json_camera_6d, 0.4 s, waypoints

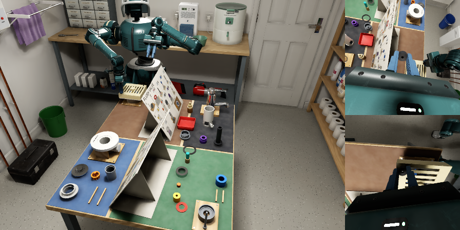R -339 -163 1682, 0 81 58, -9 -58 81, 22. L -133 -354 1521, -19 98 -8, -96 -17 23, 21. Base. Camera 957, 0 -81 -58
{"right": {"position": [-0.339, -0.163, 1.682], "rotation": [-0.996, 0.053, -0.072, -0.089, -0.581, 0.809], "gripper": 0.022}, "left": {"position": [-0.133, -0.354, 1.521], "rotation": [-0.211, -0.116, -0.971, -0.959, -0.166, 0.228], "gripper": 0.021}, "base": [0.000, 0.000, 0.000]}

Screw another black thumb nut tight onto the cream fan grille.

{"right": {"position": [-0.339, -0.162, 1.683], "rotation": [-0.898, -0.259, 0.355, 0.440, -0.523, 0.730], "gripper": 0.016}, "left": {"position": [-0.133, -0.354, 1.521], "rotation": [-0.211, -0.116, -0.971, -0.959, -0.166, 0.228], "gripper": 0.001}, "base": [0.000, 0.000, 0.000]}
